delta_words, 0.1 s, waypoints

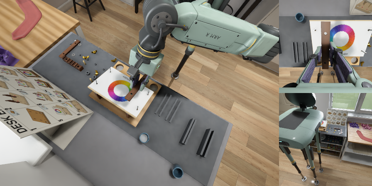R 16 423 208, -14 97 -20, -84 -1 54, 21. Base. Camera 1375, 4 92 38, 100 -5 0

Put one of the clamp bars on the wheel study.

R right 26 down 10 near 23 tipaway 2 tipright 2 close 21 B501500500
